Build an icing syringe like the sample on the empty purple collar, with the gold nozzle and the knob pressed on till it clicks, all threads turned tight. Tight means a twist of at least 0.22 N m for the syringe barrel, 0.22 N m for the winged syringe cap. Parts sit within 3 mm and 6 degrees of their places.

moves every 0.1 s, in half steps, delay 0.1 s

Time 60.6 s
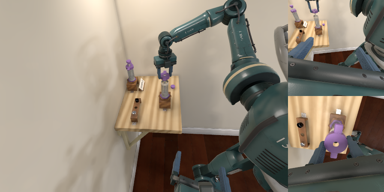C543 R516634428500600500596500527054e588555433 L529611297524530592593519469110e553650215

R500516500
R500520500
R500524500
R500522500
R500518500
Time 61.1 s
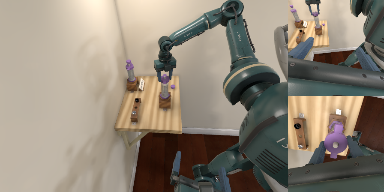C543 R516640428499600500596500527054e586557434 L529611297524530592593519469110e553650215

R500514500
R500512500
hold
R500502500
hold
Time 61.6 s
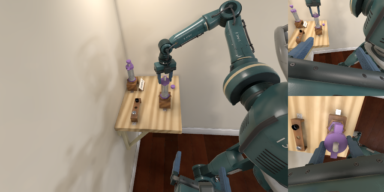C543 R516642428500600500596500527054e585558434 L529611297524530592593519469110e553650215

hold
R498502500
R498504500
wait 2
R498504500498544502490
R498504500498586502500
R498504500497604504500
R498504500497608504500e493478479
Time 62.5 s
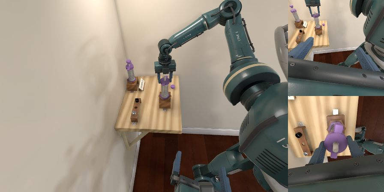C543 R516642428501600500599499487054e583553430 L529611297524530592593519469110e553650215

R498504502497608504500e496486487
R498504502497608504500e497490491
R498502502499606504500
R498502502499600504500e488474472
R498502502500564502500
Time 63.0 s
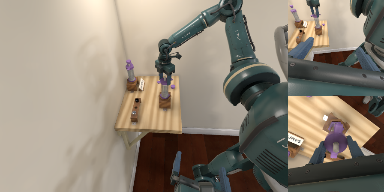C543 R516642428501600499545499411054e580548425 L529611297524530592593519469110e553650215

R498502502502524502500
hold
hold
R500502502502500502540
R500502502502500502540
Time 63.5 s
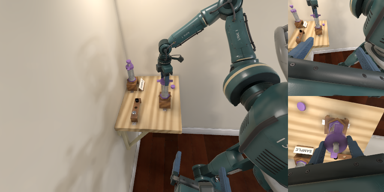C543 R516642427500600499527499404053e580547424 L529611297524530592593519469110e553650215

R500502502502500500540
R500500500502500500540
hold
hold
hold
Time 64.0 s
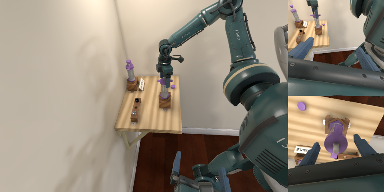C543 R516643428500600500527500404096e580547423 L529611297524530592593519469110e553650215

hold
R500500500500492500500
R500498500500456500500
R500498500500416498500
R500500500502398498500
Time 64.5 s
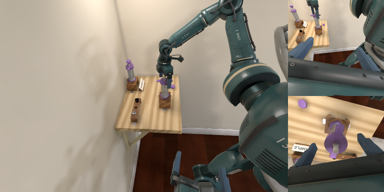C543 R516642428500600500547500412104e582550427 L529611297524530592593519469110e553650215

R500500500502394498500
R500500498502394498500
R500500500502394498500
R502502500502394498500
R502500500500394498500
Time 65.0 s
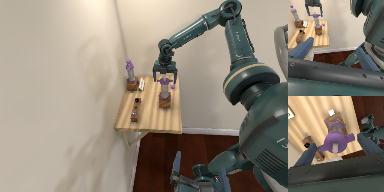C543 R516642428500600500600500491104e586560435 L529611297524530592593519469110e553650215

R500500500500394498500
R500500500502394500500
R500502500502394500500
R500502500502394498500
R500500500502394498500
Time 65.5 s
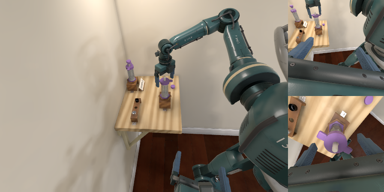C543 R516642428499600500563500578104e588569441 L529611297524530592593519469110e553650215

R500500500502394498500
R502500500502394498500
R500500500502394500500
R500502500500394500500
R500500500502394498500
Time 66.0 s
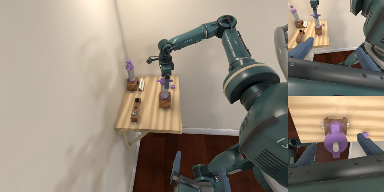C543 R516642428499600500469500595104e589577444 L529611297524530592593519469110e553650215

R500500500502394498500
R500500500502394498500
R502502500502394498500
R500500500502394500500
R500500500500394498500
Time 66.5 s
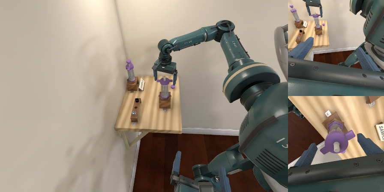C543 R516642428500600500404500527104e589582446 L529611297524530592593519469110e553650215

R500500500500394498500
R500500500502392498500
R500500500502392500500
R500500500502394500500
R500500500502396498500
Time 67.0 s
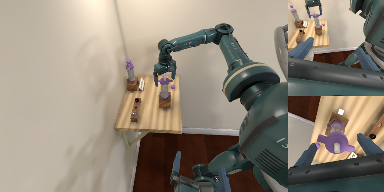C543 R516642428499600500425500434104e589585447 L529611297524530592593519469110e553650215

R500502500502394498500
R500500500500402498500
R500500500500438500500
R500500500
R500500500500496500500
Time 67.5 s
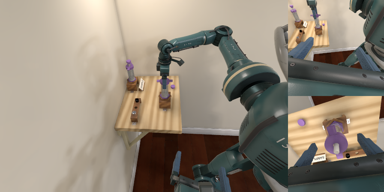C543 R516642428500600500492500400104e589587447 L529611297524530592593519469110e553650215

hold
R500500500
R500500500500502500460
R500500500500500500460
R500500500500500500460
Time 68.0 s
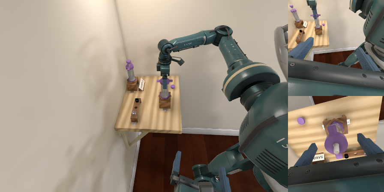C543 R516642428500600500492500400098e589587447 L529611297524530592593519469110e553650215

R500500500500500500460
R500500500500500500460
hold
hold
hold
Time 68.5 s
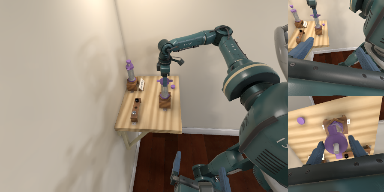C543 R516642428500600500492500400054e589587447 L529611297524530592593519469110e553650215

hold
hold
R500500500500508500500
R500500500500544500500
R500500500500584500500
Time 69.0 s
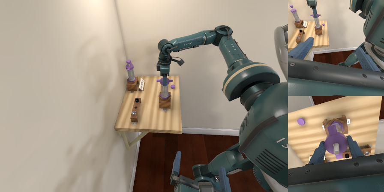C543 R516642428500600500479500402054e589587447 L529611297524530592593519469110e553650215

R500500500500602502500
R500500500500606502500
R500500502498606502500
R500500502498606502500
R500500500498608502500
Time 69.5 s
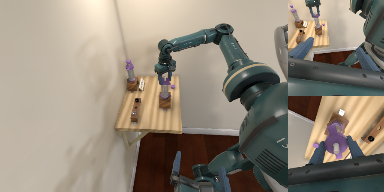C543 R516642428500600500408500462054e589584446 L529611297524530592593519469110e553650215

R500500500500608500500
R498500500500606500500
R500500500500606502500
R500500502500606502500
R500500502500606502500
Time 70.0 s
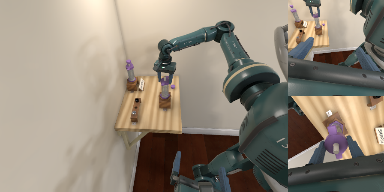C543 R516642428500600500417500556054e589580445 L529611297524530592593519469110e553650215

R498500502500608502500
R500500500500608502500
R500500500500606502500
R500500502500606502500
R498500502500606502500
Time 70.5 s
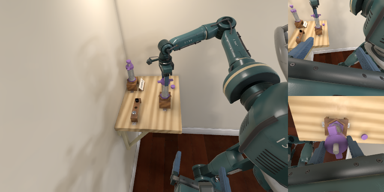C543 R516642428500600500501500600054e589575444 L529611297524530592593519469110e553650215

R498500502500608502500
R498500500500608502500
R500500500500606502500
R500500500500606502500
R500500500498606502500e493462479
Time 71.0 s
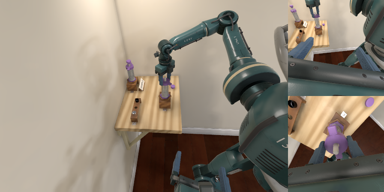C543 R516643428500600500585500553054e588568440 L529611297524530592593519469110e553650215

R498500500498606502500
R498500500498606502500
R498500500498606502500
R498498500498606502500
R498498500500606502500
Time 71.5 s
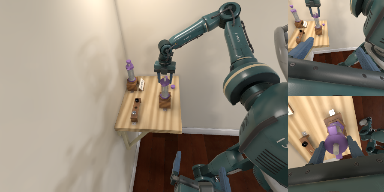C543 R516643428501600500591499459054e585557434 L529611297524530592593519469110e553650215

R498498500500606502500
R498498500499606504500
R498498502499600504500
R498498502500562502500
R498500502500524502500
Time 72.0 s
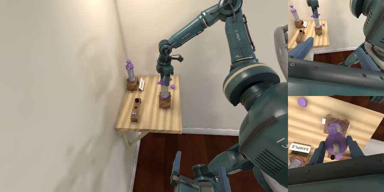C543 R516643428501600499528499404054e580549425 L529611297524530592593519469110e553650215

hold
hold
R500498500502498500540
R500498500502498500540
R500500500502500502540
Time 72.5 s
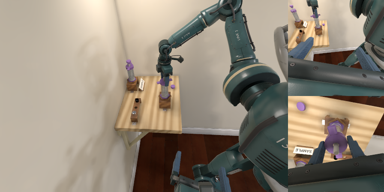C543 R516643428500600500527500404064e580548425 L529611297524530592593519469110e553650215

R500502500500500502539
R500500500500500500500
hold
hold
hold
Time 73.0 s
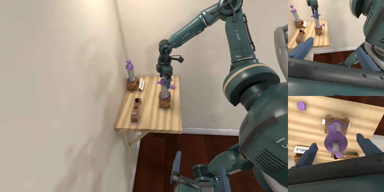C543 R516643428500600500527500404103e580548425 L529611297524530592593519469110e553650215

R502500500500492500500
R502502500500456498500
R502502500502418498500
R500500500502398500500
R500500500502394498500
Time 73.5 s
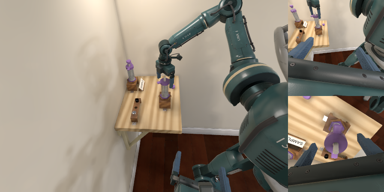C543 R516643428500600500571500429103e583553430 L529611297524530592593519469110e553650215

R500500500502394498500
R500500500502394498500
R500500500502394498500
R500502500502394498500
R500502500500394500500
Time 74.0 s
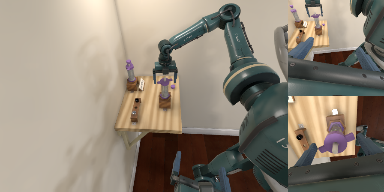C543 R516643428500600500598500520103e587563438 L529611297524530592593519469110e553650215

R500500500500394498500
R500500500502394498500
R500500500502394500500
R500500500502394500500
R500500500502394498500
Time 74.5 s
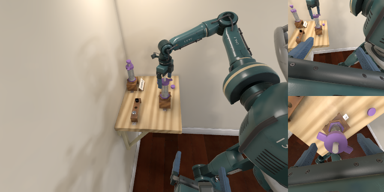C543 R516643428499600500537500593103e588572442 L529611297524530592593519469110e553650215

R500502500502394498500
R500500500502394498500
R502500500502394498500
R500500500500394498500
R500502500500394498500
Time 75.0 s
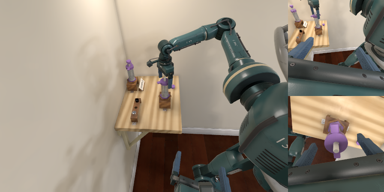C543 R516643428500600500443500582103e589579445 L529611297524530592593519469110e553650215

R500500500502394500500
R500500500502394500500
R500500498502394498500
R500502500500394498500
R500500500500394498500
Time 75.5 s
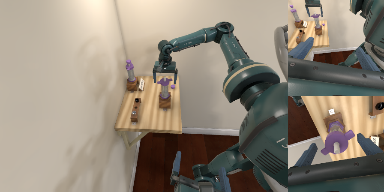C543 R516643428500600500400500497103e589584446 L529611297524530592593519469110e553650215

R500500500502394500500
R500500500502394500500
R500500500502394498500
R502500500502394498500
R500500500502394500500
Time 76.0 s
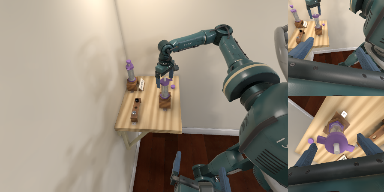C543 R516643428500600500447500415103e589586447 L529611297524530592593519469110e553650215

R500500500502400500500
R500500500500436498500
R500500500500476498500
R500500500
hold
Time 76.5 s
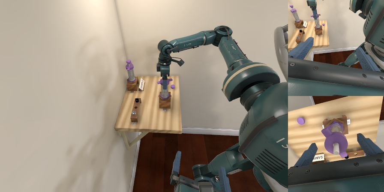C543 R516643428500600500493500400103e589588447 L529611297524530592593519469110e553650215

R500500500500502500460
R500500500500502500460
R500500500500500500460
R500500500500500500460
R500500500500500500460
R500500500500500500468
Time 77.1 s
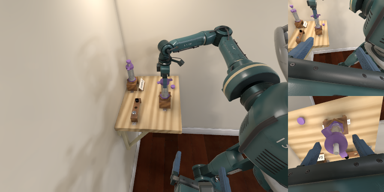C543 R516643428500600500492500400072e589588447 L529611297524530592593519469110e553650215

hold
hold
hold
hold
R500500500500508500500
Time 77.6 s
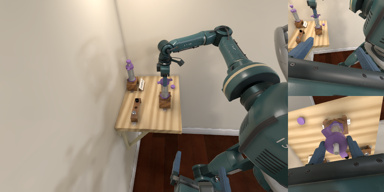C543 R516643428500600500492500400053e589588447 L529611297524530592593519469110e553650215

R500500500500546500500
R500500500498588502500
R500500500498608502500
R500500500498612502500
R500500500498612502500
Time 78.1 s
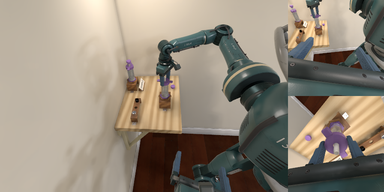C543 R516643428500600500427500432053e589586447 L529611297524530592593519469110e553650215

R498500500498612502500
R498500500500612502500
R498500502500612502500
R500500502498612502500
R500500502500612502500
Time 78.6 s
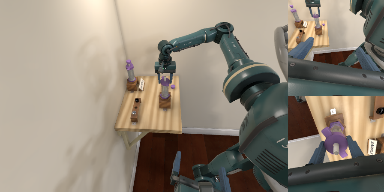C543 R516643428500600499404500528053e589582446 L529611297524530592593519469110e553650215

R498500500500614502500
R498500500500612502500
R498500502500612502500
R500500502500612502500
R500500502500614502500
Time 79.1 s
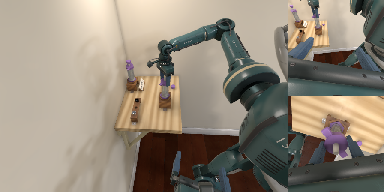C543 R516643428500600499476501597053e589577444 L529611297524530592593519469110e553650215

R500500502500614502500
R500500500500612502500
R500500500500612500500
R498500500500612500500
R498500502500612500500
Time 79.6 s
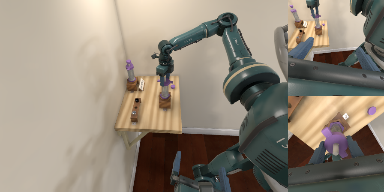C543 R516643428500600499572500569053e588570441 L529611297524530592593519469110e553650215

R500500502500612502500
R500500500500612502500
R500500500500612502500
R498498500500612502500
R498498500498612502500
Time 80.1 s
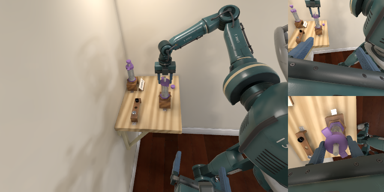C543 R516644428500600500596500474053e586561436 L529611297524530592593519469110e553650215

R498498500498606502500
R498498500500568502500
R500498502500530502500
hold
hold
